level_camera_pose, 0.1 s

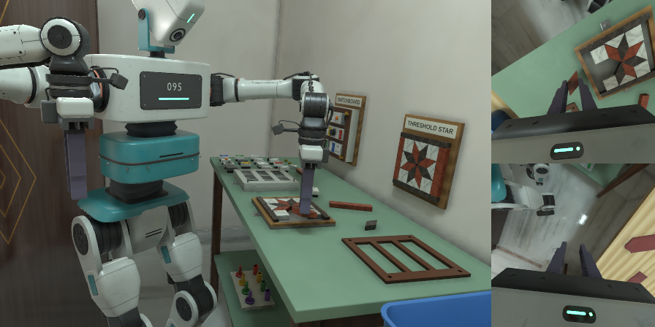R -296 212 580, 0 100 0, 57 0 -82, 33. L 171 310 811, 1 100 0, 11 0 99, 26. Base. Camera 392, 1 25 97, 100 -6 0
R426553395500600500557500418033 L543578453501600500511500599026 B500500500

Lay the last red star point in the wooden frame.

R426553395500600500557500417033 L544579465500600500531500595000
